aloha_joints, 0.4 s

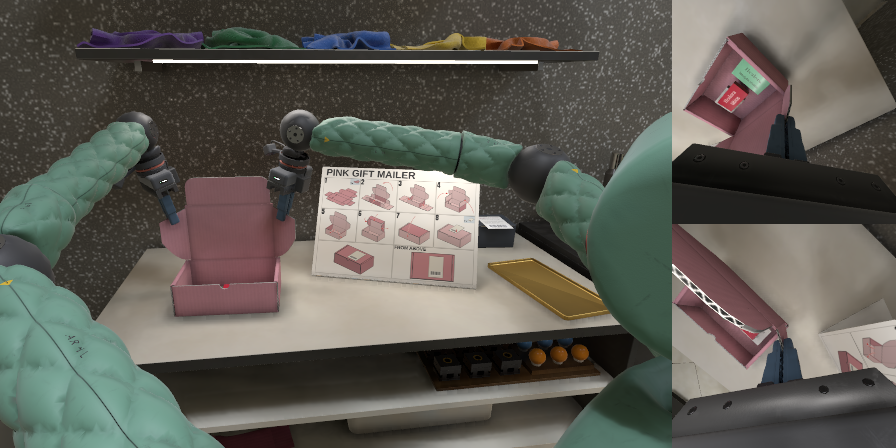R joints 108 22 -93 76 -81 83 19, 934 8 191, 22 16 -96, 59 -81 0, 2. L joints 103 30 -88 56 106 -93 -49, 1022 248 190, 7 -25 -97, 97 24 1, 2. Torso joints 462. Base. Camera -30 325 505, 86 -41 -32, -43 -90 0
[1.802, 0.526, -1.542, 0.974, 1.848, -1.615, -0.847, 0.02, 1.876, 0.380, -1.617, 1.329, -1.409, 1.441, 0.330, 0.02, 0.462, 0.000, 0.000, 0.000]

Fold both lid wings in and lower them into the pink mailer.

[1.832, 0.651, -1.592, 1.268, 1.718, -1.392, -0.072, 0.00, 1.951, 0.329, -1.729, 1.409, -1.544, 1.445, 1.074, 0.00, 0.462, 0.000, 0.000, 0.000]
